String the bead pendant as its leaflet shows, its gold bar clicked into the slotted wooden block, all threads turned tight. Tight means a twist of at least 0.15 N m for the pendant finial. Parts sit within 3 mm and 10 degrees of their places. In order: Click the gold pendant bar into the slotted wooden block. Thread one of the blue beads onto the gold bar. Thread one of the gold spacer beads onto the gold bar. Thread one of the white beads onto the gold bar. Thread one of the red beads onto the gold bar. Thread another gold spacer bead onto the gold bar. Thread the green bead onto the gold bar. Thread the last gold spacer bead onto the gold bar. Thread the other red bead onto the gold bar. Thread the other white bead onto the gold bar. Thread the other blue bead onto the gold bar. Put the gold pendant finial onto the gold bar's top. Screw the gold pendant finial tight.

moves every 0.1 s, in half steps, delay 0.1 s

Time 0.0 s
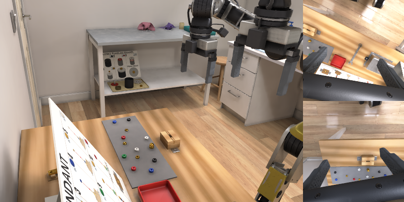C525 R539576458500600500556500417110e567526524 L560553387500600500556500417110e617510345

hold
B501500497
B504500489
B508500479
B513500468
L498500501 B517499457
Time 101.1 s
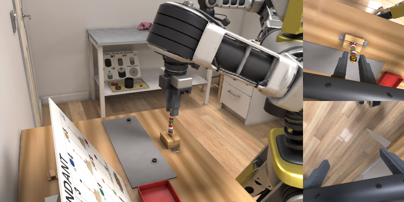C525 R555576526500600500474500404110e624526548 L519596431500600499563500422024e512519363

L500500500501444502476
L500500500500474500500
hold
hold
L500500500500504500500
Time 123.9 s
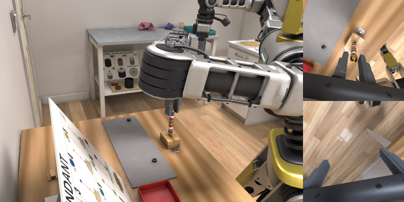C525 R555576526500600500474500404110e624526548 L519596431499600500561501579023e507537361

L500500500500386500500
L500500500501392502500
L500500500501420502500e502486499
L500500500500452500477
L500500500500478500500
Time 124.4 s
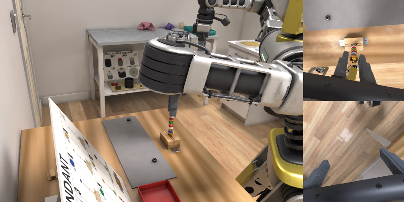C525 R555576526500600500474500404110e624526548 L519596432499600500485500599014e507535361

hold
hold
L499500498500508500500
L499500498500546500500
L499500498498590499500
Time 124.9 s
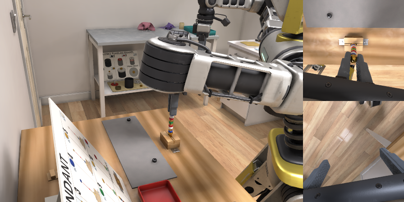C525 R555576526500600500474500404110e624526548 L519596431499600500495500600014e507535361

L500500500498612499500
L502500499498616499500e498508501
L501500498500616500500
L499500498500616500500
L499500498499616498500e499506498
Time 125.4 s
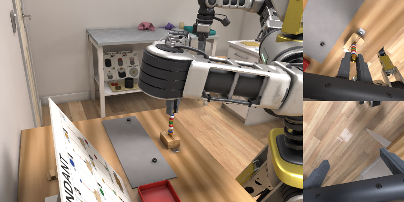C525 R555576526500600500474500404110e624526548 L519596431499600500589501546015e507538361

L499500498498610499500
L498500501498580501500
L498500501500548500500
L500500500500524500500
hold
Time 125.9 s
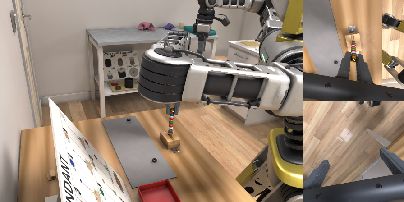C525 R555576526500600500474500404110e624526548 L519596431499600499600501496014e506540361

hold
L500500500500502500510
L500500500500502500509
hold
hold
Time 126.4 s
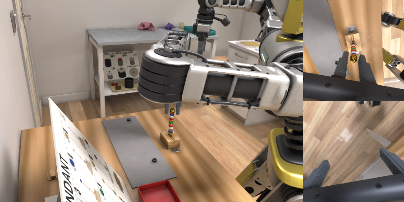C525 R555576526500600500474500404110e624526548 L519596431499600499600500495023e506540361

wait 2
L500500500501452502500
L500500500501406502500e501488498
L500500500502388501500
L498500501502386501500
L500502500500386500500e501490504
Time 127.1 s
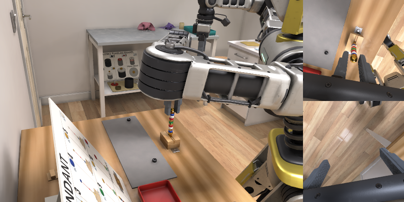C525 R555576526500600500474500404110e624526548 L519596431499600500569501572023e507538361

L500500500500386500500
L500500500500386500500
L500500500501392502500e502488499
L500500500501420502500
L500500500500452500477
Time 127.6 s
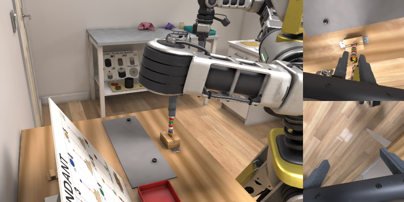C525 R555576526500600500474500404110e624526548 L519596431499600499492501600023e507535361

L500500500500478500500
hold
hold
L500500500500508500500
L500500500500546500500
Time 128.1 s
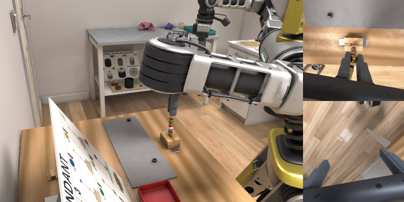C525 R555576526500600500474500404110e624526548 L519596431499600499484501599014e507535361

L500500500499588498500
L499500498499610498500e499506498
L499500498500614500500
L501500498498616501500
L499500498498616501500
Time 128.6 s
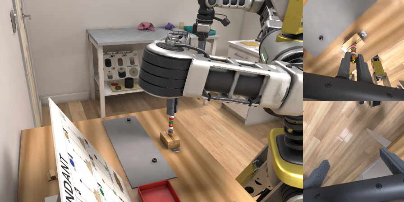C525 R555576526500600500474500404110e624526548 L519596431499600500570501572014e507538361

L499500498498614499500e499508502
L499500498499610498500
L498500501500582500500
L498500501500550500500
L500500500500524500500
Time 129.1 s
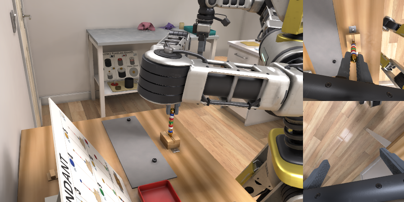C525 R555576526500600500474500404110e624526548 L519596431499600499600501499014e506540361

hold
hold
L500500500500500500510
L500500500500500500509
hold
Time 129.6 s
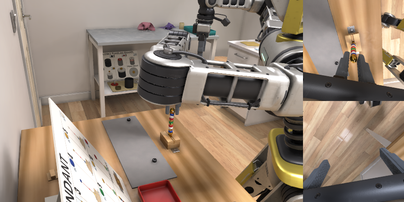C525 R555576526500600500474500404110e624526548 L519596431500600500600500496023e506540361

hold
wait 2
L500484500500500500507e502484501
L502466501500500500527
L512446505
L522434510
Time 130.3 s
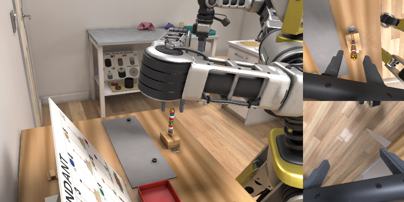C525 R555576526500600500474500404110e624526548 L519591432500600500600500496050e507536361

L532428516
L538434516
L533450513e507464523
L521466508
L510484505
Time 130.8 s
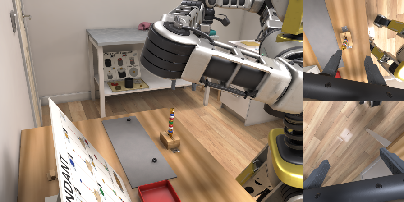C525 R555576526500600500474500404110e624526548 L528575435499600500600501496050e508527366

L502496501
hold
hold
hold
hold
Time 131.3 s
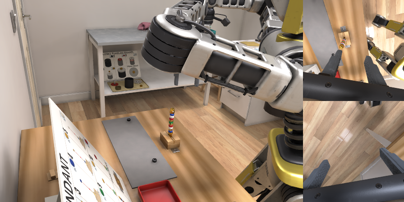C525 R555576526500600500474500404110e624526548 L528574435500600500600500496050e509527367

hold
hold
hold
hold
hold
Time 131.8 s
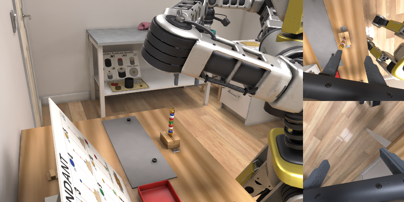C525 R555576526500600500474500404110e624526548 L528574435500600500600500496050e509527367

done
